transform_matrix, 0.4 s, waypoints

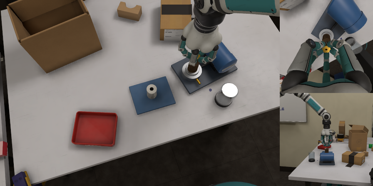R 699 1 138, 0 0 -100, -98 19 0, 20, tips 0 -18 147, 17 -6 146, 10 14 147, -10 15 146, -17 -5 146. Camera 386 280 791, 38 -10 -92, -39 -92 -6
matrix: -0.194 -0.981 0.002 0.699 -0.981 0.194 -0.004 0.001 0.003 -0.003 -1.000 0.138; gripper: 0.020; thumb: 0.000 -0.018 0.147; index: 0.017 -0.006 0.146; middle: 0.010 0.014 0.147; ring: -0.010 0.015 0.146; little: -0.017 -0.005 0.146

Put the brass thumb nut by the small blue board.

matrix: -0.194 -0.981 0.000 0.636 -0.981 0.194 -0.004 0.039 0.004 -0.001 -1.000 0.149; gripper: 0.005; thumb: 0.000 -0.008 0.142; index: 0.004 -0.001 0.139; middle: 0.003 0.001 0.139; ring: -0.004 0.004 0.139; little: -0.005 -0.001 0.139
